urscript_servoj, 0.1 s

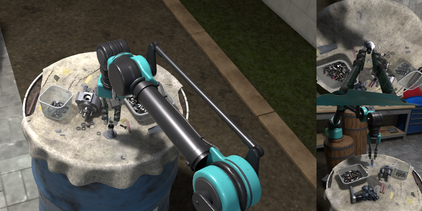R joints -53 51 91 0 90 34, 717 634 80, 0 1 -100, -33 94 0, 18. Camera -99 260 1009, 70 19 -69, 36 -93 11
servoj([-0.9250, 0.8849, 1.5844, 0.0012, 1.5624, 0.5898])
rq_move(216)

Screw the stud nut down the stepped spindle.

servoj([-0.9250, 0.8903, 1.5792, 0.0010, 1.5685, 0.1227])
